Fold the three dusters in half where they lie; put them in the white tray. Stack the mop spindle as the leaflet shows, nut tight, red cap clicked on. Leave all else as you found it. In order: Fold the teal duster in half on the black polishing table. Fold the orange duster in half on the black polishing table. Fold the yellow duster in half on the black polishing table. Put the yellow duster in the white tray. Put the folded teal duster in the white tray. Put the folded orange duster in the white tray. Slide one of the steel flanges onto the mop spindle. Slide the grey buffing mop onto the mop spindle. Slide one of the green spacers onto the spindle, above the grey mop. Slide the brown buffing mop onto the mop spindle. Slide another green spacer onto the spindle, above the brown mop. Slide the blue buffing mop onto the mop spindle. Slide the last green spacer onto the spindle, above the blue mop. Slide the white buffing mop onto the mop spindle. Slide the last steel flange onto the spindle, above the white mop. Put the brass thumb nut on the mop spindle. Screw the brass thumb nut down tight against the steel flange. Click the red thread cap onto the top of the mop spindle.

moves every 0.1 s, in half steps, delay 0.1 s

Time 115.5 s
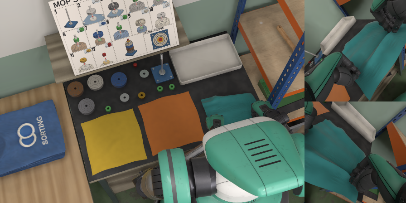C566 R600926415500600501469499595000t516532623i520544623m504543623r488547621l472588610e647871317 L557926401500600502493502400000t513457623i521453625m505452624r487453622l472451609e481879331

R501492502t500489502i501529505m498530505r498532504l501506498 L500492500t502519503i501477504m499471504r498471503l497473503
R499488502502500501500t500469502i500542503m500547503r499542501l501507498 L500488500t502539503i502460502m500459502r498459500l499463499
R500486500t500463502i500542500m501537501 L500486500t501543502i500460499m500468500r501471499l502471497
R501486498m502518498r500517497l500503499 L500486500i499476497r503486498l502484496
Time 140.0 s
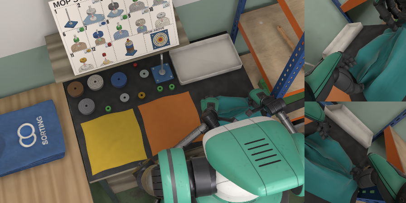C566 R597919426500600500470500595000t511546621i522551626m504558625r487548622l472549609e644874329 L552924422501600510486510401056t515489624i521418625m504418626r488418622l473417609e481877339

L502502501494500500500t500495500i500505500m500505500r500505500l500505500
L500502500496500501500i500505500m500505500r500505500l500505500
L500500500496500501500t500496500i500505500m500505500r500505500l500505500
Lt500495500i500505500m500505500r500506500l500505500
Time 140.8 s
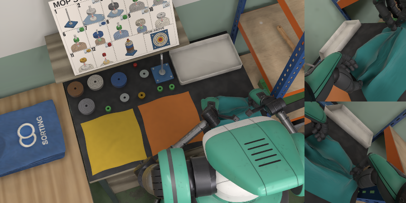C566 R596919426500600499470500595000t511546621i522551626m504558625r487548622l472549609e644874329 L553925422501600503486503401034t515480624i521431625m504432626r488432622l472430609e482876340

L501500496t500495500i500505500m500506500r500506500l500505500
L501500496t500495500i500505500m500506500r500506500l500505500
L499500496t500495500i500505500m500506500r500506499l500505500
L500500494t500495500i500505500m500506500r500506499l500505500
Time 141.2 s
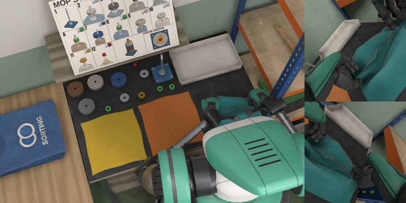C566 R597919426500600499470500595000t511546621i522551626m504558625r487548622l472549609e644874329 L553925421501600503486503401021t515475625i521437626m504439626r488440622l472436609e482877340

L500500494t500494500i500506500m500506500r500506500l500505500
L500500492498500499500t500494500i500506500m500506500l500505500
L500500492t500494500i500506500m500506500r500505500l501505500
L498500491t500494500i500506500m500506500r500506500l501505500
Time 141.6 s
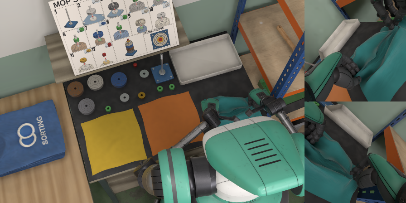C566 R597919426500600499470500595000t511546621i522551626m504558625r487548622l472549609e644874329 L553925419501600502486502401007t515468625i521444626m504446626r488446622l472443609e482877339

L499500489t500494500i500506500m500507499r500505500l500505500
L499502489t500493500i500507499r500505500l500505500
L499502489t500492499i500506498l500505500
L499502489t500495499i499504499m500502499
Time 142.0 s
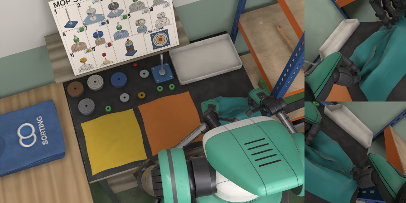C566 R597919426500600499470500595000t511546621i522551626m504558625r487548622l472549609e644874329 L553925417501600502486502401001t515465626i522449626m504450627r487452622l472449609e481877338

Lt501486496i499507498m500506498
L499502496t502478492i499511495m500508496
Lt502474490i498514494m501509495
hold
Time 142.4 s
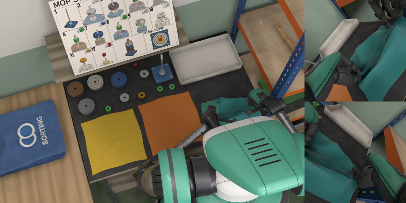C566 R597919426500600499470500595000t511546621i522551626m504558625r487548622l472549609e644874329 L553925417501600502486502401000t515463625i521448626m503451626r487453622l472451609e481877337

hold
Li501516494m501508496
hold
hold
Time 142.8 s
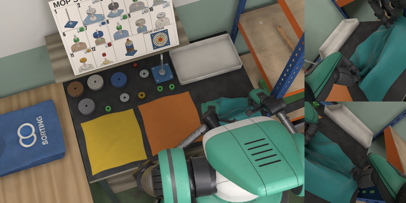C566 R596919426500600499470500595000t511546621i522551626m504558625r487548622l472549609e644874329 L552925417501600502486502401000t515464625i520449626m504451626r487453622l472451609e481877337

hold
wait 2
R499494502 L501496498498500501500
R499490502502498499500 L501490498
R499488502 L500484500
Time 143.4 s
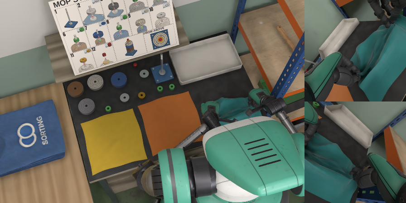C566 R596918427500600500469500595000t511546621i522551626m504558625r487548622l472549609e644874329 L552924416500600501486501401000t515464625i521449626m504451626r487453622l472451609e481877338

R499486502 L499482502
R499482502 L499480502498500501500
R499482502 L500478500
R499482502 L500476500
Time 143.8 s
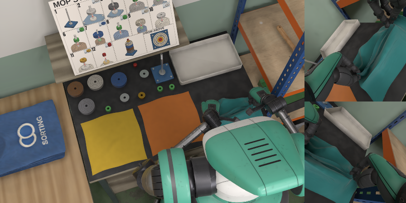C566 R596915427500600501469500595000t511546621i522551626m504558625r487548622l472549609e645873330 L552920416500600500486500401000t515464625i521449626m504451626r487453622l472451609e481877339

R498480501 L500474500
R498478499 L501472498
R500476500 L501472498
R499474502 L499470498
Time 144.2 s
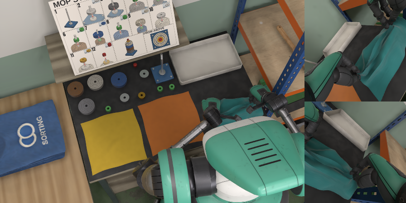C566 R596910427500600501469499595000t511546621i522551626m504558625r487548622l472549609e645873331 L552914416500600500486500401000t515464625i521449626m504451626r487453622l472451609e481876339

R499476502 L499470498
R499476502 L499470498e495494511
R500474500 L501470498
R500474500 L501468498
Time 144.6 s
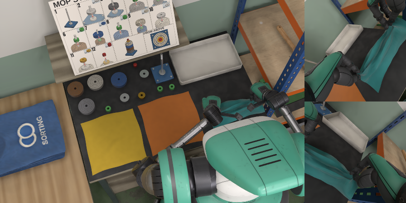C566 R596905428500600501469499595000t511546621i522551626m504558625r487548622l472549609e646872333 L552908415500600500486500401000t515464625i521449626m504451626r487453622l472451609e480875341

R500476500 L501468498
R499476502 L501468498
R499478502 L501470498
R500478500 L501472498
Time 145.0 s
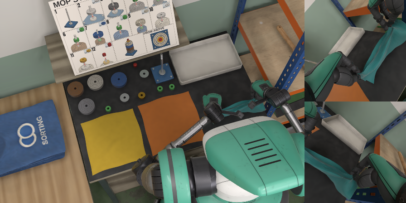C566 R596900428500600501469500595000t511546621i522551626m504558625r487548622l472549609e646872335 L552901415500600500486500401000t515464625i521449626m504451626r487453622l472451609e481875343

R500478500 L499474498
R500478500 L499474498
R500480500 L501474498
R500482500 L501476498
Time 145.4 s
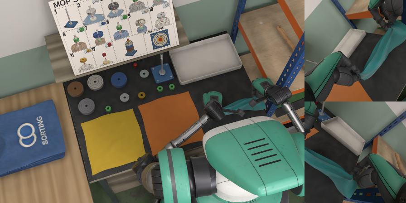C566 R596895428500600500469500595000t511546621i522551626m504558625r487548622l472549609e647872336 L552896415500600500486500401000t515464625i521449626m504451626r487453622l472451609e481875344

R499482502 L502478499
R499484502 L501482498
R500488500 L501484498
hold
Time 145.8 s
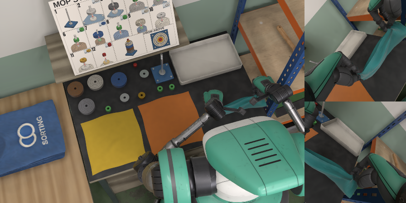C566 R596892428500600501469500595000t511546621i522551626m504558625r487548622l472549609e647871338 L552892414500600500486500401000t515464625i521449626m504451626r487453622l472451609e482874345

R500496500 L500496500
hold
hold
hold
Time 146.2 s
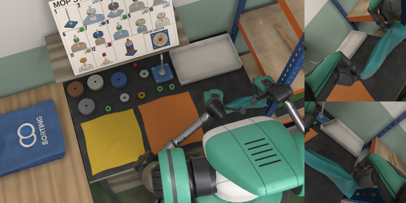C566 R596892428500600501469500595000t511546621i522551626m504558625r487548622l472549609e647871338 L552891414500600500486500401000t515464625i521449626m504451626r487453622l472451609e482874345

hold
hold
hold
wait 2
R499502498 L498500499498500499500
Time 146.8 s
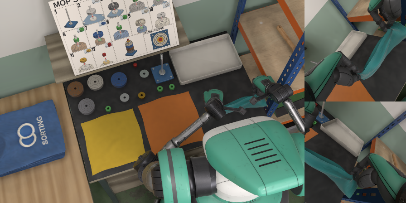C566 R596892428500600501469500595000t511546621i522551626m504558625r487548622l472549609e647871338 L552891414500600500486500401000t515464625i521449626m504451626r487453622l472451609e482874345

R499506496492500498500 L495506495492500498500
R502512494485502496500 L492512490486498496500
R502514494483502495500 L489514489483498493500
R502516492481500495500 L489514489481498493500
